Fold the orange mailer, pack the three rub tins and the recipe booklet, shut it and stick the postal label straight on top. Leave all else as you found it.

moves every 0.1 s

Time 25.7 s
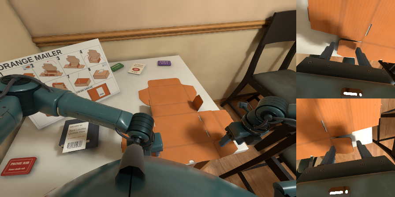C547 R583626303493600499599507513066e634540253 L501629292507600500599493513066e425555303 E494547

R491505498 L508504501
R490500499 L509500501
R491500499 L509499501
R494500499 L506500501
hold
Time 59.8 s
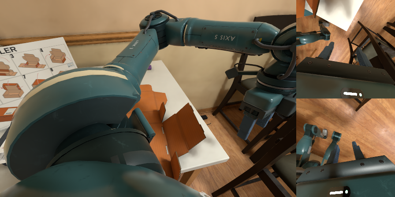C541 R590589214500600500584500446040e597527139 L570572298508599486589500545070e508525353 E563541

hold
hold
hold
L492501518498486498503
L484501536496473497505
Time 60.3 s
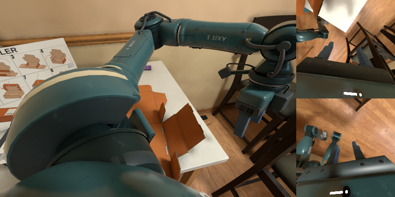C541 R590589214500600500584500446040e597527139 L568573303511598485582499557076e504526355 E563541

L480502543495469496500
L480502542495468495503
L480502542496468495500
L479502544497468495500
L479502544498468494500
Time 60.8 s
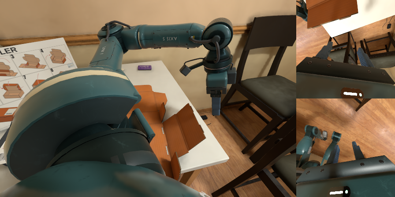C541 R590589214500600500584500446040e597527139 L557574326529595490535500594078e474533359 E563541

L479502544499468494505
L478502544499468494500
L478502544500469494503
L477502545501468494500
L478502544501468494503
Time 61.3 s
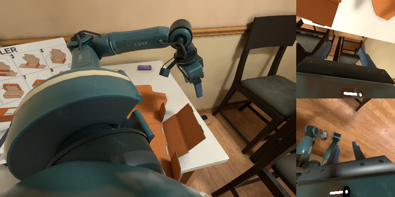C541 R590589214500600500584500446040e597527139 L545575350541591511474500597089e451538354 E563541

L477502544502468494500
L475502544503468495500
Re500499500 L470504545504468495500e478508488
L465506547504469495505e478508486
L461507548505469496500e480507486
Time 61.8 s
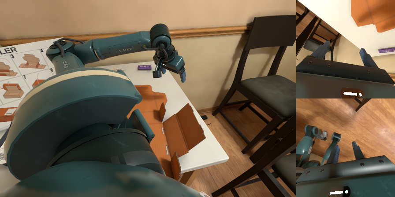C541 R590589214500600500584500446040e597527139 L531577373536586537428500569094e437542346 E563541

L458509548505469497503e482506487
L457509548506469497500
L456509548506469498500
L455510548506469499500
L457510547506469500505
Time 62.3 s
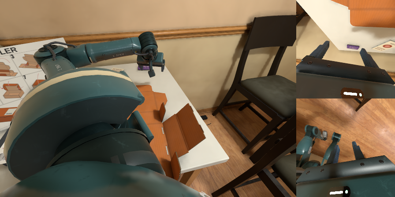C541 R590589214500600500584500446040e597527139 L505582402507579561401500511101e431543342 E563541

L456509548506469500500e507501505
L457508546506470501500
L453508543506472501500
L451508536505476502503
L445507528504480502500
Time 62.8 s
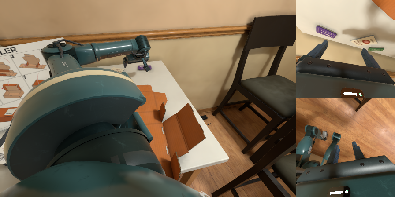C541 R590589214500600500584500446040e597527139 L479587425472572564408500460105e435542344 E563541

L442506521503485501500
L440505518502488501500e489504491
L440505518502489502500e490505491
L441506518502489502500
L441506517502488501503
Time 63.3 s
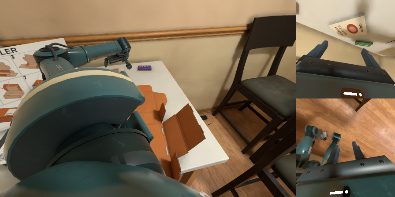C541 R590590214500600500584500446040e597527139 L447590436456568558420500440106e430544341 E563541

L441506517502488501500
L441506517502489502500
L442505517502489502500
L445505517502489502500
L454505514501491502500
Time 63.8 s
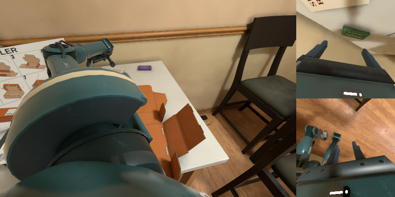C541 R590590214500600500584500446040e597527139 L415593445442565549435500424108e434543344 E563541

L465503511501493501500
L480501507501496501500
hold
hold
hold
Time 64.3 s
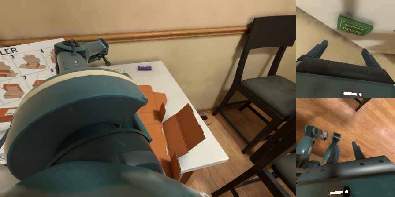C541 R590590214500600500584500446040e597527139 L408594447439564547439500421108e440542348 E563541

L502518494500504500500e489505492
L503536489500507500500e484507489
L502537492
L502527498
L501514500
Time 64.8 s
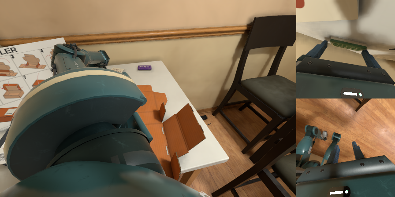C541 R590589214500600500584500446040e597527139 L408607444442564551434500425108e438544347 E563541

hold
hold
L501500500500500500477
hold
hold
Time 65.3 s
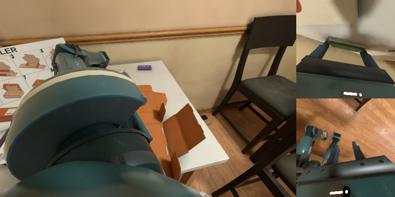C541 R590589214500600500584500446040e597527139 L408609444442564551434500425097e439544347 E563541

hold
hold
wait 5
L507481496499504499500
L517463491499508499500
L530468484501514500500
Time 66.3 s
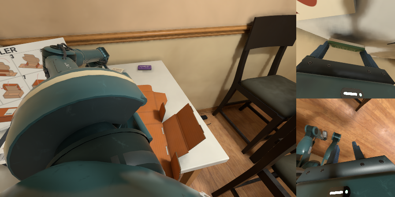C541 R590589214500600500584500446040e597527139 L412601442446565553430500429096e431544341 E563541

L545487478501520501500e468499470
L553498475501522501500e474500472
L556501473500523500500e479499475
L555502473500524500500e485498481
L556502473500525500500e487499482
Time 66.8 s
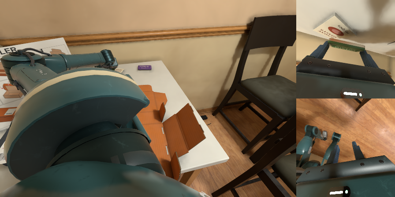C541 R590589214500600500584500446040e597526139 L437598430468564570409500458096e418543328 E563541

L557502472499524500500
L557502472499524500500
L557503472500524500500
L557503471500524499500e497501495
L558502471499525500500e498504497
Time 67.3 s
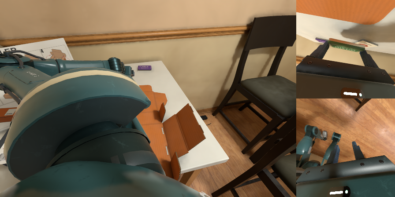C541 R590589214500600500584500446040e597527139 L471599413505564577400500507096e414542323 E563541

L557502471499525500500
L557502471499524500500
L557502471500524500500
L557501471500525500500
L557501471500525500500
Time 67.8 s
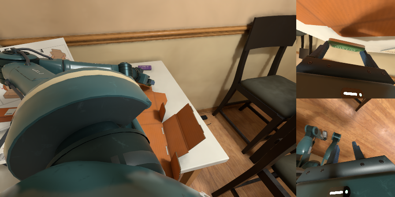C541 R590589214500600500584500446040e597527139 L501599397539564566414499551096e417541327 E563541

L556501471500524500500
L556501471500524500500
L556501471499524500500
L555502472499523499500
L549507474500521499500
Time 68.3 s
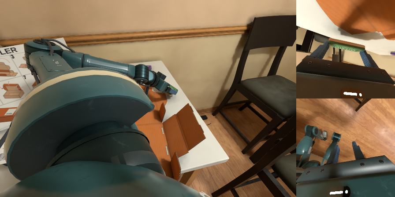C541 R590589214500600500584500446040e597527139 L529600383562565545442500581096e429538340 E563541

L541513478500518500500
L524519487500511500500
L508521495
L500514499
L499505501500500500500
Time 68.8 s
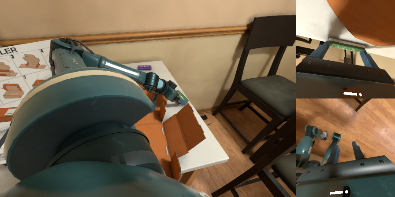C541 R590589214500600500584500446040e597527139 L543609375570564530460500592096e438540347 E563541

hold
L500500500
hold
L500502500
L500503500
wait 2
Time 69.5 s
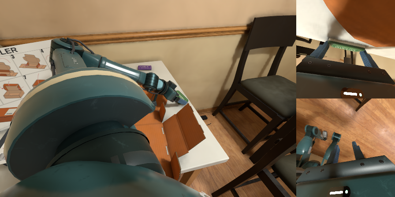C541 R590589214500600500584500446040e597527139 L544609375571564530461501592096e438540347 E563541

L500500500500500500500
hold
hold
hold
L500500500500500500514
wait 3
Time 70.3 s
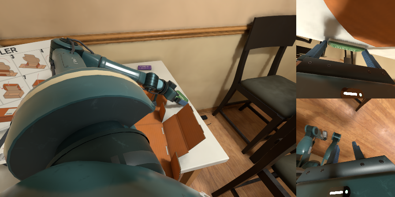C541 R590589214500600500584500446040e597527139 L543609375571564530461501592110e438540347 E563541

hold
hold
L500499501
L496484508501497501500
L491465516501493501500
L482468532499487501500
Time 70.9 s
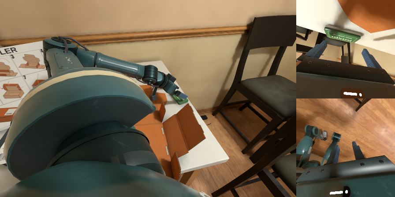C541 R590589214500600500584500446040e597527139 L541599380568564535454500589110e435539345 E563541

L474485548499481501500
L469495558499478501500
L469497559499477501500
L468497558499476501500
L469497557499477501500
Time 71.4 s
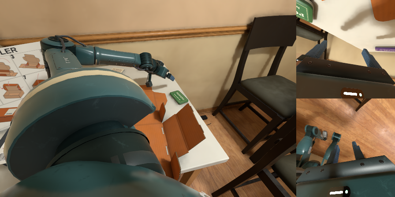C541 R590589214500600500584500446040e597527139 L524597411547567558422500562110e435538345 E563541

L469496558499477501500
L469497557499477501500
L469497556499477501500
L469497556498477501500
L469497556498477501500
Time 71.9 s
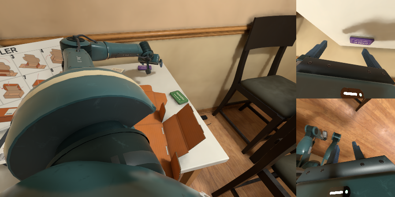C541 R590589214500600500584500446040e597527139 L509595439521569569404500528110e445540351 E563541

L470497554499478501500
L474498546499481500500
L480499537500485500500e536503513
L488498523500491501500
L497497508501497501500
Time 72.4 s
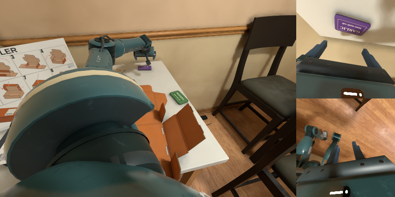C541 R590590214500600500584500446040e597527139 L497594461498571570400500497110e463542357 E563541

L499500501
hold
L501500500500500500500
L501500500
L500507498
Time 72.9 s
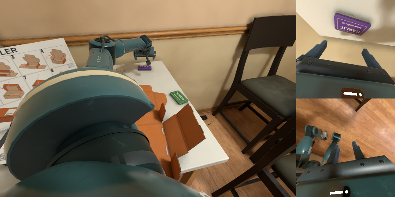C541 R590590214500600500584500446040e597527139 L497594461498571571400500497110e463543357 E563541

L499524491
L499535488500501500500
L499534492
L500524497
L500511499
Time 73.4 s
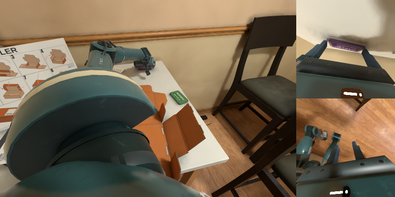C541 R590590214500600500584500446040e597527139 L497609457498571571400500498110e462545357 E563541

L500502500
hold
L500500500500500500475
hold
hold
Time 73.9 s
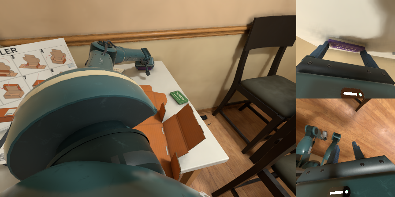C541 R590590214500600500584500446040e597527139 L497609458499571571400500498097e462545357 E563541

hold
hold
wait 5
L504479493500503500500
L510462484500506500500
L518468469500513500500
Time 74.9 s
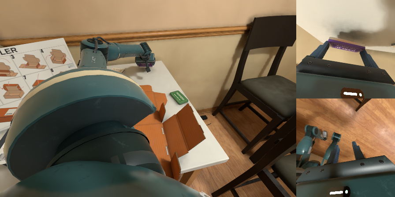C541 R590590214500600500584500446040e597527139 L498601454501571571400500502096e456543355 E563541

L527487456500519500500
L531498449500522500500
L532500447500523500500
L532500447500523500500e478498488
L532501446500523500500e482499490
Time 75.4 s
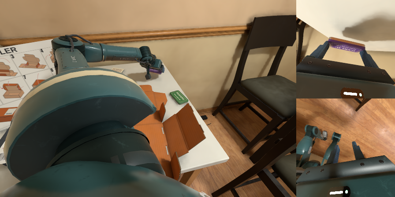C541 R590589214500600500584500446040e597526139 L516597425531570564410499544096e440539348 E563541

L532501446499522500500e486499492
L532500446499522500500e490499493
L532501445500523500500
L531500446500523500500
L532500445500523500500
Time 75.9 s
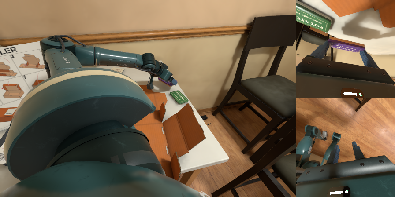C541 R590589214500600500584500446040e597527139 L532597395554571546436499577096e435538345 E563541

L532502446499523500500
L528507452499520500500
L523513460500517500500
L514519476500510500500
L505522491
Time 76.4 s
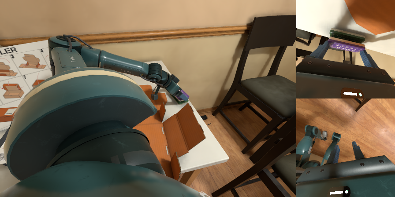C541 R590589214500600500584500446040e597527139 L544604375564571528460500592096e438538347 E563541

L500515499500501500500
hold
L499504500500500501500
hold
L500500500500500500500
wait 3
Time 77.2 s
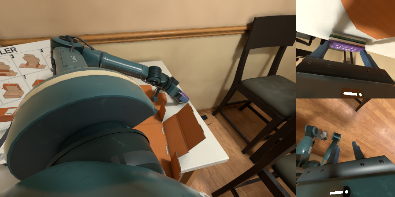C541 R590589214500600500584500446040e597527139 L544605375566570528461500592096e439538348 E563541

L500501501500500500514
hold
hold
hold
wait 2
L500498500
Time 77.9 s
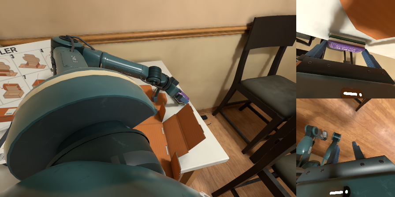C541 R590589214500600500584500446040e597527139 L544606375565570528461500592110e439539348 E563541

L494484503500498501500
L486467508500496502500
L471470517499493502500
L457486526498490503500
L449496532498487503500
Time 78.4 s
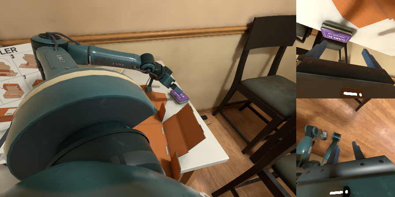C541 R590589214500600500584500446040e597527139 L532595382560573533451500587110e430535341 E563541

L448499532498487503500e479495480
L449500531498487503500
L449500531498487503500
L449500532497487503500
L449499532497487503500
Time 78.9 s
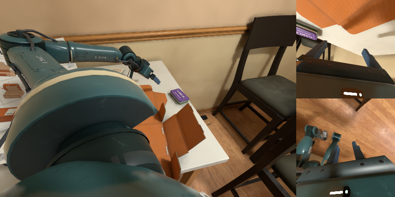C541 R590589214500600500584500446040e597527139 L507595398548577542433500574110e422531332 E563541

L448500532497487503500e494498492
L448500531497487503500e495501494
L449499531497487503500e498502498
L448499531497487503500e500501500
L449500530497487502500e502502503
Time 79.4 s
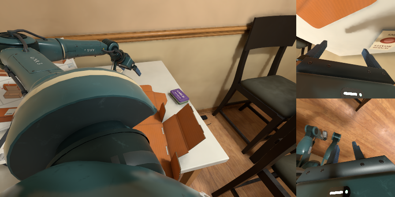C541 R590589214500600500584500446040e597527139 L476594417531582548416500554110e420531329 E563541

L449499531497487502500e504503505
L451499530497488502500e507504509
L452500529497488502500e509506511
L459500525498489502500
L467500520498491501500
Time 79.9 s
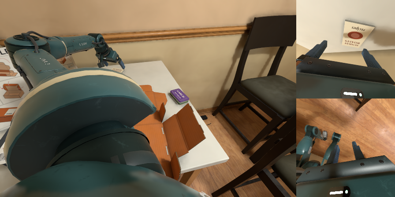C541 R590589214500600500584500446040e597527139 L450594433518586548406500534110e424534334 E563541

L480500511499495501500
L493500504
hold
hold
hold
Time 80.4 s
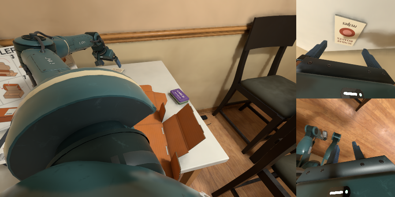C541 R590589214500600500584500446040e597527139 L445594436515586548404500530110e425535336 E563541

L499519493
L498538486500499500500
L498538490
L500529496
L501515499
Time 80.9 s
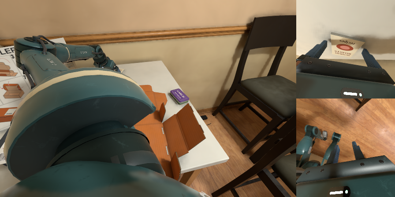C541 R590589214500600500584500446040e597527139 L444609432514586548404500529110e425536336 E563541

hold
hold
L499502500499500500468
hold
hold
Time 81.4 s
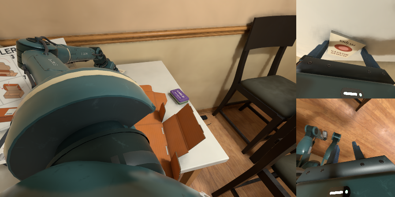C541 R590589214500600500584500446040e597527139 L443610432514586548404500528099e425537336 E563541

L502502500
hold
hold
hold
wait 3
L509480498500504500500e495498495
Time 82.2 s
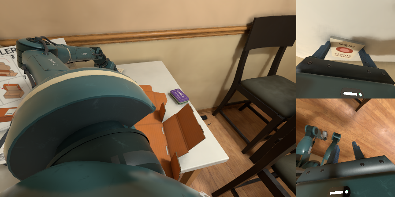C541 R590589214500600500584500446040e597527139 L444609432515587548404500529089e425537336 E563541

L520462494500510500500e491494489
L535466487500519500500e493496492
L550485481500527500500e498500498
L560494479500532500500e502505503
L560496478500532500500e505507506
